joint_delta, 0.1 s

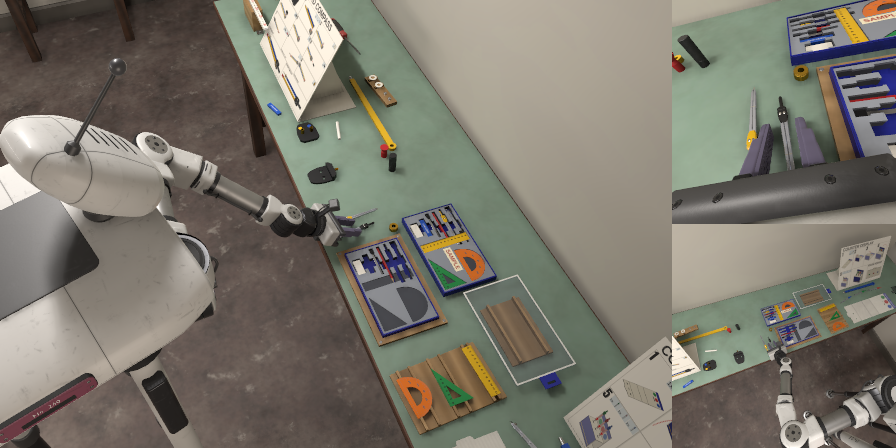R joints -77 97 129 118 8 -26 77, 756 140 800, 80 -16 -58, -20 -98 1, 28. Torso joints 652. Base. Camera 69 -724 2186, 37 51 -78, 80 -60 -1

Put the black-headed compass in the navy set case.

R499496501496505504501500
